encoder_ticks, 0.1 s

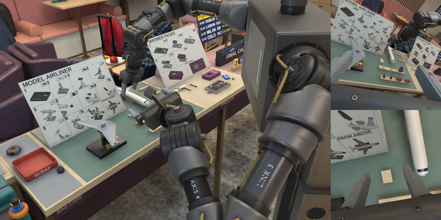R joints 97 41 -124 88 -59 -14 -4, 605 -422 141, 27 -22 -94, -63 -77 0, 57. L joints 35 42 -42 142 -34 -32 -88, 440 55 346, 51 -84 -19, -78 -55 30, 110. Torso joints 878. Base. Camera 319 826 787, 8 -85 -52, -100 -7 -3
3152,2517,637,3050,1374,1888,2003,57,2449,2529,1570,3668,1657,1683,1052,110,878,0,0,2048

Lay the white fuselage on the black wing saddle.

3131,2572,637,2995,1412,1897,1904,57,2448,2529,1571,3667,1658,1683,1050,110,879,0,0,2048
